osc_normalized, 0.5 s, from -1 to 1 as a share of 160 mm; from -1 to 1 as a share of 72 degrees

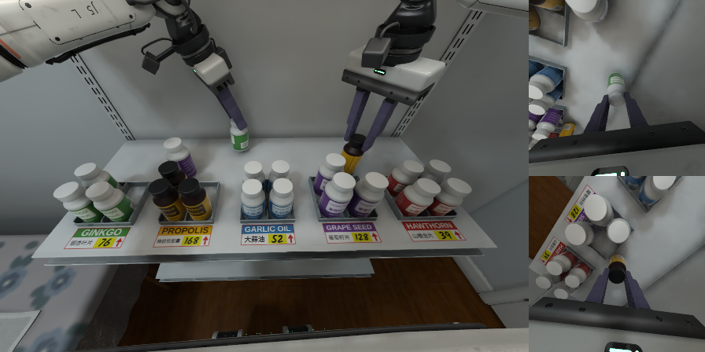R 466 -237 107, 7 -10 -99, 84 55 0, 35. L 578 43 99, 16 -32 -93, 88 47 -1, 35. Base. Head -3 48. Camera 149 -4 350, 67 -4 -74, -6 -100 0

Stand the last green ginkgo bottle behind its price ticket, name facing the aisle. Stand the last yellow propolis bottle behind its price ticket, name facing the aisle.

[0.002, -0.001, 0.100, 0.000, 0.000, 0.000, 0.99, 0.000, 0.002, 0.106, 0.000, 0.000, 0.000, 0.60, 0.000, 0.000, 0.000, 0.000, 0.000]
